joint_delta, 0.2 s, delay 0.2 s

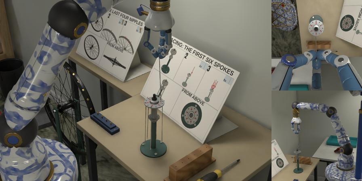R joints 37 25 46 69 -18 92 36, 533 -64 1224, 1 -1 -100, 85 -52 1, 1, tips 0 -9 146, 6 3 147, -8 4 147. Torso joints 574. Base. Camera -248 -855 1778, 55 64 -53, 75 -66 -1

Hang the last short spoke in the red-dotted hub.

R494503499504499494505499t500500499i499500499m501499499 B500500500
